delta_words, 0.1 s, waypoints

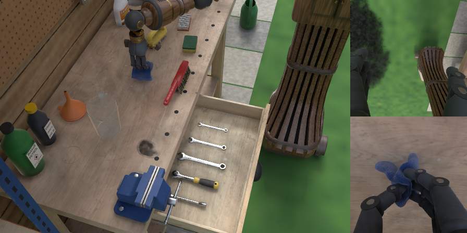R -195 1088 1157, 0 100 1, -17 1 -98, 4, tips 0 -11 145, 23 2 146, 0 10 147, -23 5 146. L 860 896 853, 0 100 0, -95 0 32, 126, tips 0 76 145, 23 -74 147, 0 -74 147, -23 -74 147. Camera 1350, -4 78 62, 100 5 0

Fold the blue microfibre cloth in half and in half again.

R right 4 down 1 away 38 ccw 1 close 4t500506497i500497499m500495498r500500499 L away 1 tipaway 0
